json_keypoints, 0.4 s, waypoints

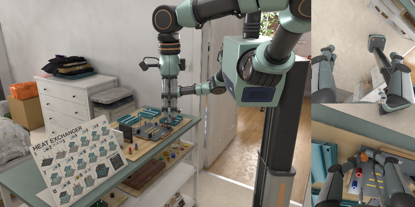R 399 -511 43, 0 0 -100, 19 98 0, 8, tips 0 -12 145, 12 13 146, -12 13 146. L 364 368 516, 0 0 -100, 0 -100 0, 126, tips 0 75 145, 12 -74 147, -12 -74 147. Base. Camera 343 1037 759, 9 -94 -33, -100 -8 -3
{"right": {"points": [399.0, -511.1, 162.6, 396.1, -524.6, 42.6, 401.5, -496.9, 42.7], "thumb": [0.0, -12.4, 145.2], "index": [11.5, 12.9, 146.4], "middle": [-11.5, 12.8, 145.9]}, "left": {"points": [364.4, 367.6, 636.0, 364.2, 294.6, 515.9, 364.1, 440.7, 516.0], "thumb": [0.0, 75.1, 145.4], "index": [11.5, -74.1, 146.5], "middle": [-11.5, -74.1, 146.5]}, "base": [0.0, 0.0, 0.000]}

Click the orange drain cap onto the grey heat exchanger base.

{"right": {"points": [398.7, -510.3, 162.8, 395.7, -524.8, 42.8, 401.3, -495.8, 42.8], "thumb": [0.0, -14.3, 145.2], "index": [11.5, 14.4, 146.3], "middle": [-11.5, 14.4, 145.9]}, "left": {"points": [363.8, 368.7, 635.4, 363.6, 295.5, 515.5, 363.6, 441.6, 515.4]}}
